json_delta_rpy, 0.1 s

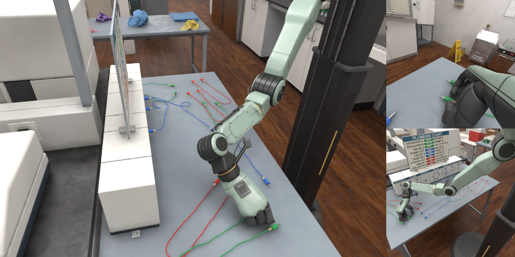R 396 495 4, -36 -10 -93, -27 96 0, 9, tips 22 37 129, 24 76 131, 8 53 89, -13 49 80. Base. Camera 685 953 680, -15 -80 -58, -98 18 0

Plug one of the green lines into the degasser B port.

{"arm": {"position": {"x": 0.0, "y": 0.0, "z": -2.2}, "grip": 0.06, "thumb": {"thumb_x": -0.1, "thumb_y": 2.2, "thumb_z": -0.1}, "index": {"index_x": 0.0, "index_y": -2.1, "index_z": 0.0}}}
